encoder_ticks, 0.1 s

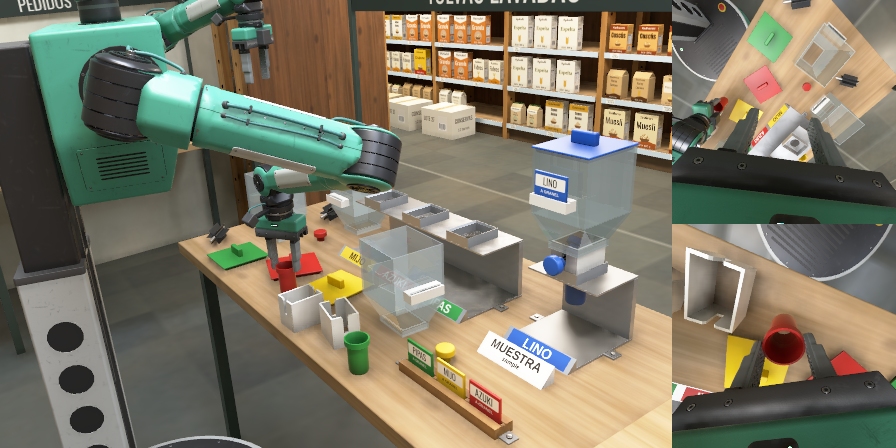R joints 70 9 -113 110 60 -75 63, 344 49 101, 1 1 -100, -72 69 -1, 47. L joints 109 79 -85 132 108 -105 9, 383 358 486, 0 0 -100, 72 69 0, 60. Torso joints 743. Base. Camera 106 -1285 710, 25 90 -36, 95 -29 -8
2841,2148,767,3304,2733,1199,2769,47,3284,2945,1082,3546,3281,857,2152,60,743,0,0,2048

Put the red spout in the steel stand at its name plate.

2897,2157,793,3279,2813,1210,2620,38,3284,2945,1081,3547,3280,858,2152,60,744,0,0,2048
